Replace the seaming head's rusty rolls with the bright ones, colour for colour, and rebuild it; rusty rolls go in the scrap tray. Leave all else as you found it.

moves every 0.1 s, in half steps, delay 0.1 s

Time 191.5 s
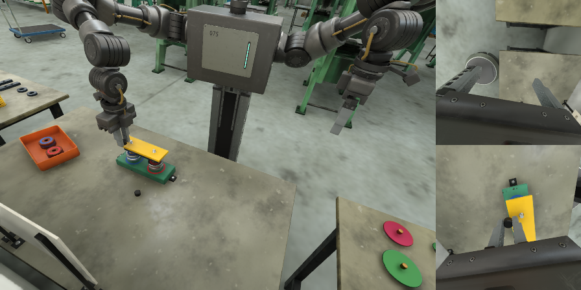C541 R430623385500600499540501592018e397531432 L586572365500600500446500416110e631496408

R508512519
hold
hold
hold
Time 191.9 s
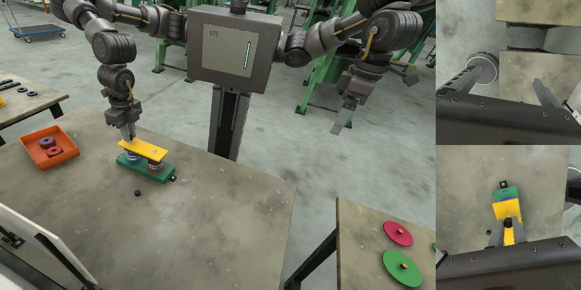C541 R433623391500600500540500592018e395531433 L586572365500600500446500416110e631496408

R502510502
R500518502
R500528502
R500528500
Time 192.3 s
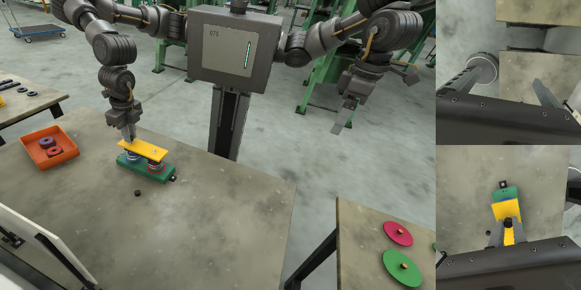C541 R434624392500600500540500592018e395532433 L586572365500600500446500416110e631496408

R500528500
R500528502
R500528502
hold
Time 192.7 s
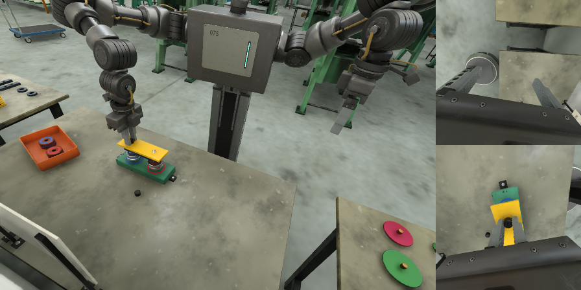C541 R434627392500600499540501592018e395534432 L586572365500600500446500416110e631496408

hold
hold
hold
R500520502
R500514502
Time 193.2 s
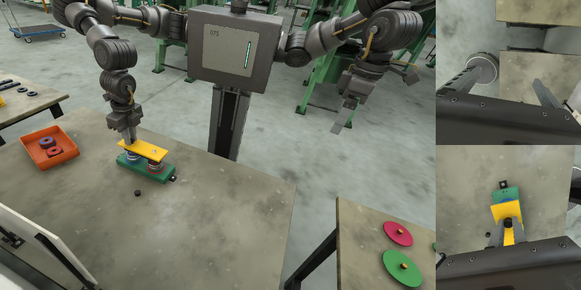C541 R434627392500600499540501592018e395534432 L586572365500600500446500416110e631496408

R500506502
R500500502
R502498502
hold
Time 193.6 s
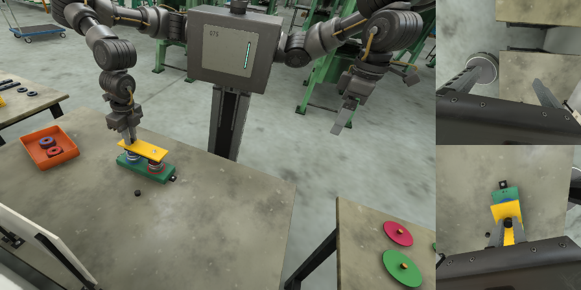C541 R434627392500600500540500592018e395534432 L586572365500600500446500416110e631496408

hold
R502498502500500500517
hold
hold
hold
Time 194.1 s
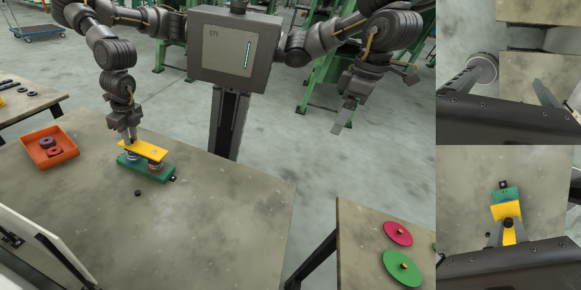C541 R434627392500600500540500592029e395534432 L586572365500600500446500416110e631496408

R500498500
hold
R498490500
R500472500
R503462490500500500504
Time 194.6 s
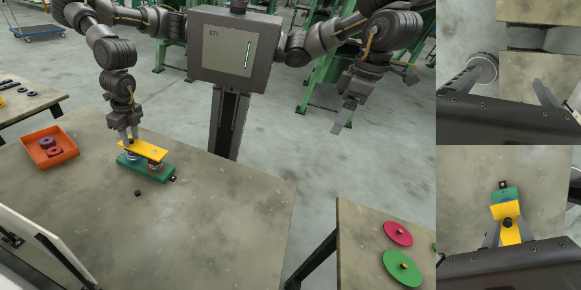C541 R434626392500600500540500592035e395534432 L586572365500600500446500416110e631496408

R508464475e521472492
R517484451
R527506426
R533526409
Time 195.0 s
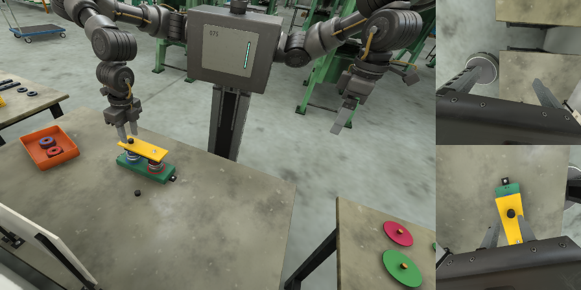C541 R435620387500600500540500592039e398529431 L586572365500600500446500416110e631496408

R533542403
R533554405
R531566410
R527572422
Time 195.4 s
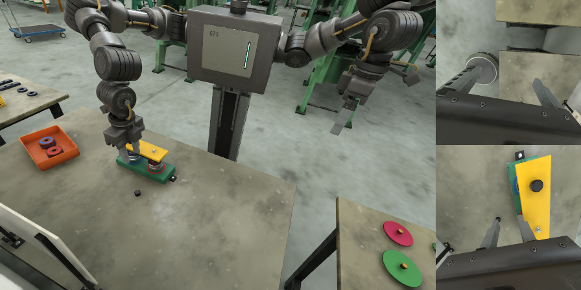C541 R441627370500600501540499592039e412536419 L586572365500600500446500416110e631496408

R520576440
R514568459
R506556478
R503538492
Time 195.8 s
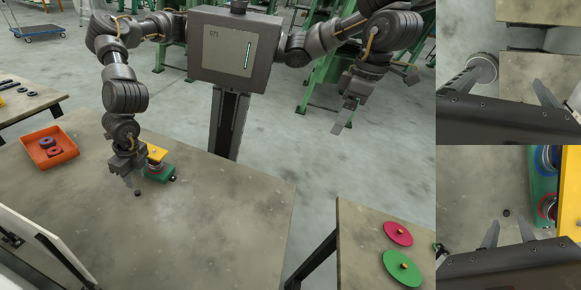C541 R445640357500600501540499592039e426547411 L586572365500600500446500416110e631496408

hold
hold
R500500500
hold
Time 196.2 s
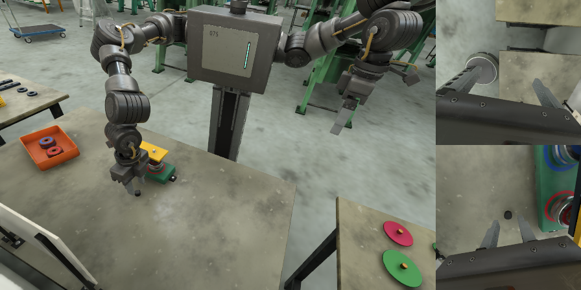C541 R446645356500600500540500592039e428551410 L586572365500600500446500416110e631496408

R498504500
R498522502
R496542502e504524496
R498546502e507524495
R498536500
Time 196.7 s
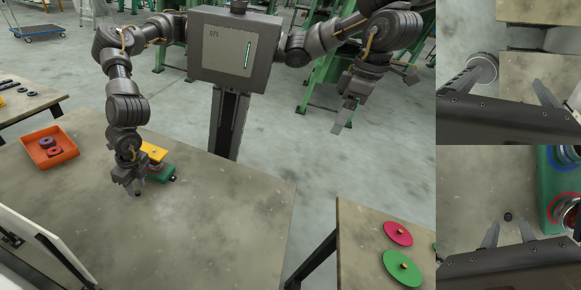C541 R445649356500600500540500592039e428554410 L586572365500600500446500416110e631496408

R500520500
hold
R500500502
R500498502500500500461
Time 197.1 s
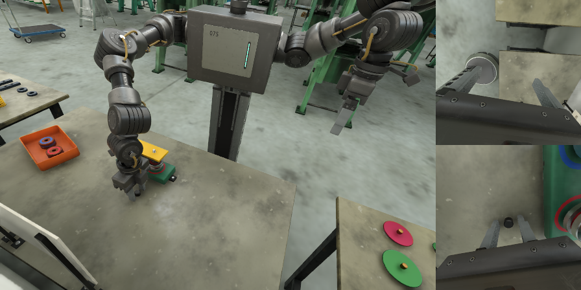C541 R445654356500600500540500592039e429556410 L586572365500600500446500416110e631496408

R498500500
hold
hold
hold
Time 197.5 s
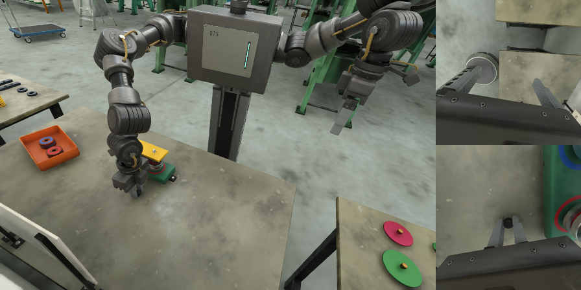C541 R445654356500600500540500592018e429556410 L586572365500600500446500416110e631496408

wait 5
R502502502
hold
hold
R500502500
hold
hold
R500484500
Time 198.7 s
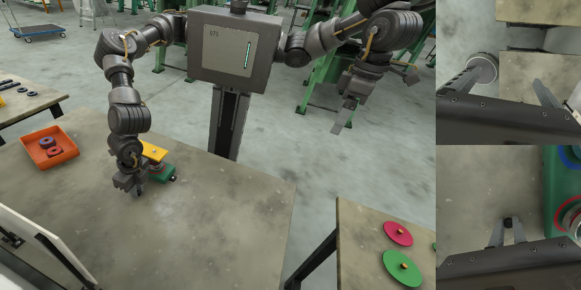C541 R445654357500600500540500592018e429556410 L586572365500600500446500416110e631496408

R500464502
R501430506
R506410517
R515398534
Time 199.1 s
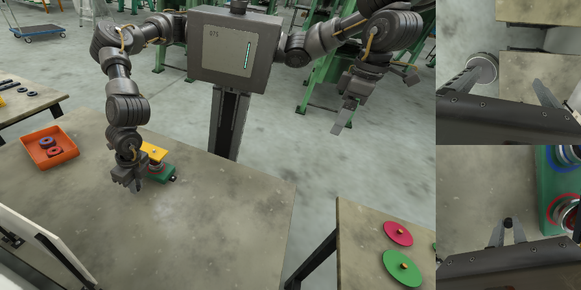C541 R445645357500600500540500592018e427552410 L586572365500600500446500416110e631496408

R521402552
R528412569
R531424579e459436532
R532442583
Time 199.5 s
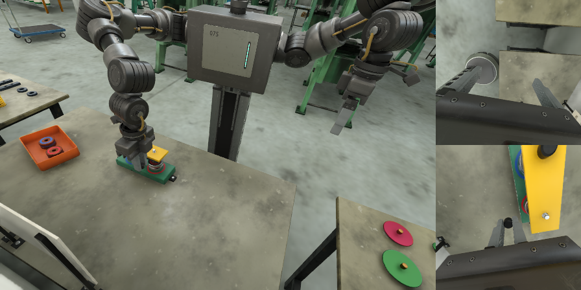C541 R450627367500600499540501592018e420538415 L586572365500600500446500416110e631496408

R533464579e473456526
R524490561e487472515
R516510540e497486506
R506514519
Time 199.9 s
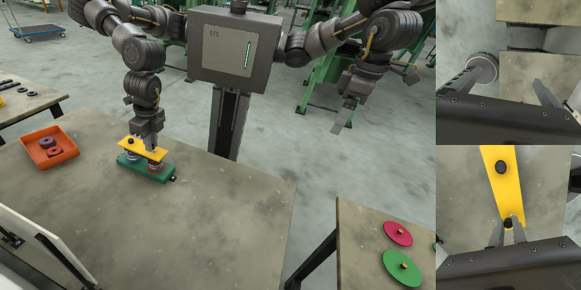C541 R455621381500600499540501592018e414530420 L586572365500600500446500416110e631496408

hold
hold
hold
R500508502
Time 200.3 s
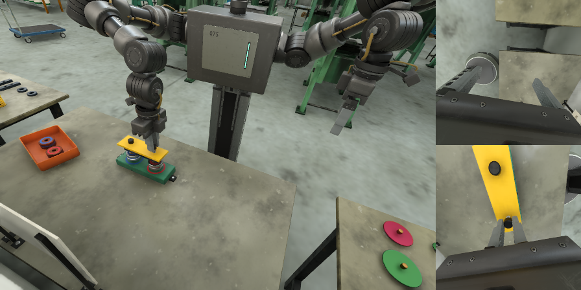C541 R456623382500600500540500592018e414530420 L586572365500600500446500416110e631496408

R500518500
R500528500
R500528500
R500528500
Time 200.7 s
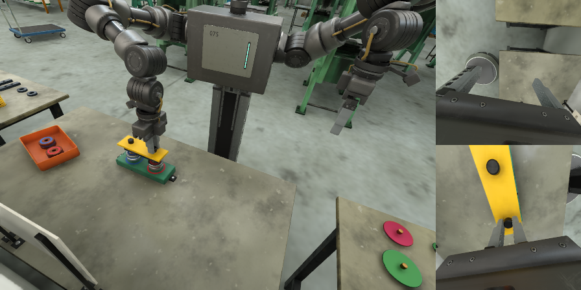C541 R456626382500600500540500592018e414532419 L586572365500600500446500416110e631496408

R500528502
hold
R500530502
hold
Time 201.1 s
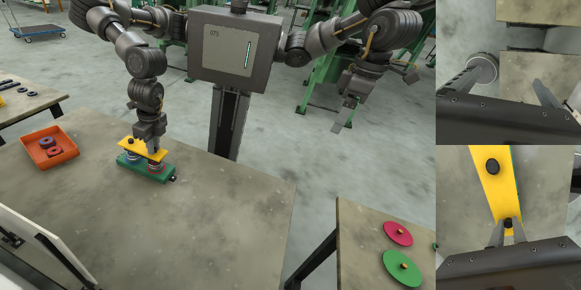C541 R456627382500600499540501592018e414533419 L586572366500600500446500416110e631496408

hold
R500522502
R500514502
R500506502
R502500502
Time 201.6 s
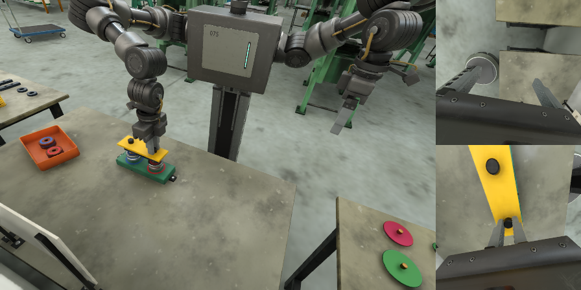C541 R456627382500600500540500592018e414533419 L586572365500600500446500416110e631496408

R502498502
hold
hold
R502498502500500500517
hold
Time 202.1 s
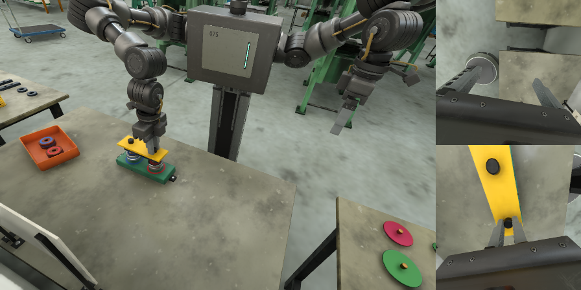C541 R456627382500600500540500592018e414532419 L586572365500600500446500416110e631496408

hold
hold
R498490500
R498472500
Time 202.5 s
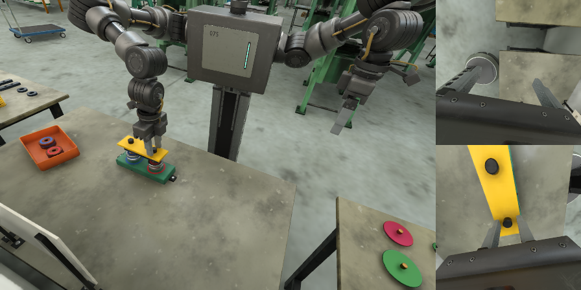C541 R456626382500600500540500592035e414532419 L586572365500600500446500416110e631496408

R492450503500500500540
R479430510500500500540e483450527
R458424520500500500540e466444541
R437428528500500500531e451448554
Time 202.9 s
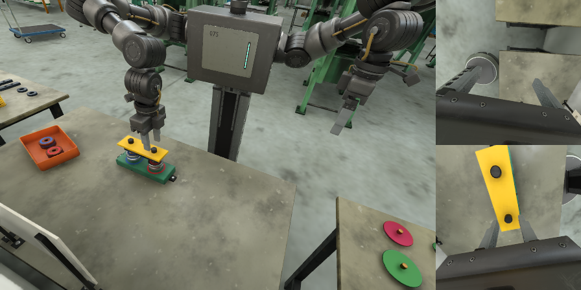C541 R454618383500600500540500592049e412527422 L586572365500600500446500416110e631496408

R422438537e440456563
R414448542e443450571
R414460542e447456569
R422472537e450472562
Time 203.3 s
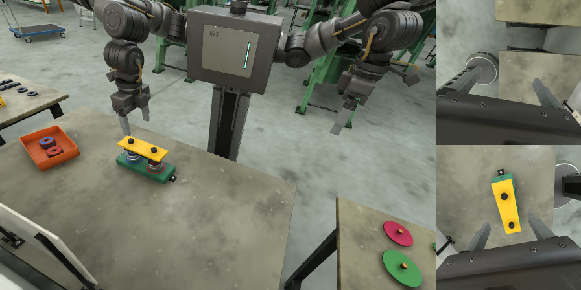C541 R441606389500600500540500592080e402517433 L586572365500600500446500416110e631496408

R435484530e457488548
R452492524
R468498515
hold
